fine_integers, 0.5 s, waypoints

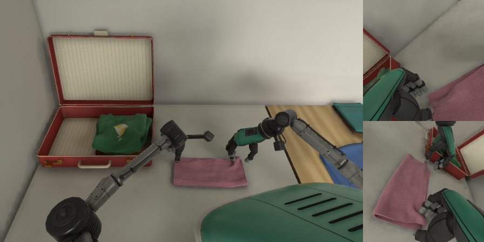R 615 -149 39, 1 0 -100, 35 94 0, 30, tips 15 24 124, 21 69 125, 4 70 125, -13 70 122, -28 72 109. L 656 70 43, 0 -1 -100, -99 12 0, 30, tips 15 -24 124, 21 -69 125, 4 -70 125, -13 -70 121, -27 -72 109. Base. Camera -8 182 769, 75 -14 -65, -15 -99 4
61534,-14916,3861,5500,30831,2,3043,1491,2405,12416,2086,6922,12489,389,6975,12517,-1253,6980,12187,-2762,7199,10908,65601,7015,4279,20846,-23451,88,3018,1529,-2427,12414,2103,-6918,12508,358,-6970,12497,-1287,-6988,12140,-2728,-7153,10917,0,0,0

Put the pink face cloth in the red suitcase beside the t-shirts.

60098,-15550,7825,4476,31026,45,3024,1492,2386,12408,2072,6994,12476,385,7003,12492,-1278,6917,12157,-2729,7188,10930,64468,7860,7806,17674,-25942,57,3051,1521,-2366,12415,2115,-6983,12503,354,-7049,12495,-1286,-7091,12138,-2727,-7256,10916,7,5,1
